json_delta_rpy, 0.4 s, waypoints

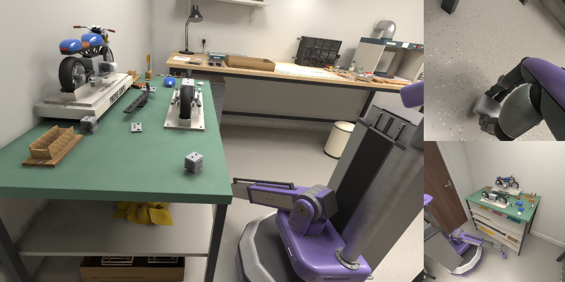R 341 -571 39, -1 0 -100, -10 -100 0, 24, tips 15 25 122, 24 63 123, 7 65 123, -8 30 73, -16 31 64. Base. Camera 603 656 1201, -11 -87 -48, -99 7 11

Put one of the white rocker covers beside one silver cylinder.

{"arm": {"position": {"x": -32.3, "y": 0.2, "z": 32.8}, "grip": 0.11, "thumb": {"thumb_x": 1.8, "thumb_y": 17.1, "thumb_z": -5.1}, "index": {"index_x": -1.4, "index_y": -8.4, "index_z": -1.9}, "middle": {"middle_x": -0.5, "middle_y": -8.5, "middle_z": -3.0}, "ring": {"ring_x": 0.1, "ring_y": -1.5, "ring_z": -5.4}, "little": {"little_x": 0.5, "little_y": -0.9, "little_z": -4.1}}, "base": {"forward": 0.1, "left": -0.1, "turn_left": 0.0}}
